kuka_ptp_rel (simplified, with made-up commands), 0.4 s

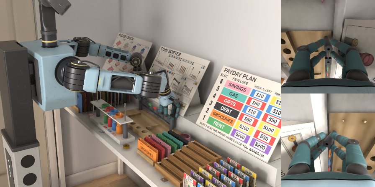R joints 79 23 -93 74 -114 68 57, 610 -101 80, 33 0 -94, -94 0 -33, 11, tips 19 -13 131, 19 14 131, -19 13 131, -19 -13 131. L joints 86 29 -102 63 -91 71 36, 611 202 84, 12 0 -99, 99 0 12, 11, tips 19 13 131, 19 -14 131, -19 -13 131, -19 13 130. Torso joints 712. Base. Camera -395 -1441 788, 49 80 -34, 85 -52 0

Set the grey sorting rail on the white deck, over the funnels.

R: PTP_REL {A1 -1.11, A2 -0.52, A3 -0.40, A4 -1.02, A5 -0.73, A6 -1.16, A7 0.09}
R: GRIP(0.5)
R: SET_thumb({thumb_x 0.0, thumb_y 7.1, thumb_z -0.3})
R: SET_index({index_x 0.0, index_y -7.1, index_z 0.0})
R: SET_middle({middle_x 0.0, middle_y -6.5, middle_z 0.0})
R: SET_ring({ring_x 0.0, ring_y 7.5, ring_z 0.1})
L: PTP_REL {A1 -0.28, A2 -0.16, A3 -0.02, A4 -0.33, A5 -0.07, A6 -0.23, A7 -0.13}
L: GRIP(0.4)
L: SET_thumb({thumb_x 0.0, thumb_y -8.0, thumb_z 0.4})
L: SET_index({index_x 0.0, index_y 6.2, index_z 0.4})
L: SET_middle({middle_x 0.0, middle_y 7.5, middle_z 0.7})
L: SET_ring({ring_x 0.0, ring_y -6.2, ring_z 0.4})
